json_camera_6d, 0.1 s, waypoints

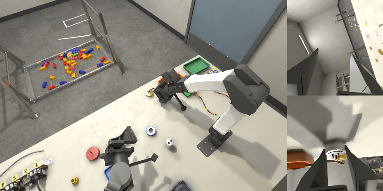R 117 20 866, -43 19 88, -57 70 -43, 44. L -72 156 586, -27 -70 65, -43 70 57, 74. Camera 752, -7 -56 -83
{"right": {"position": [0.117, 0.020, 0.866], "rotation": [0.698, 0.689, 0.194, -0.570, 0.699, -0.432], "gripper": 0.044}, "left": {"position": [-0.072, 0.156, 0.586], "rotation": [0.858, 0.127, 0.497, -0.433, 0.698, 0.570], "gripper": 0.074}}

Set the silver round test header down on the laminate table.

{"right": {"position": [0.118, 0.021, 0.868], "rotation": [0.699, 0.689, 0.193, -0.570, 0.699, -0.433], "gripper": 0.064}, "left": {"position": [-0.072, 0.156, 0.586], "rotation": [0.861, 0.119, 0.494, -0.429, 0.691, 0.582], "gripper": 0.074}}
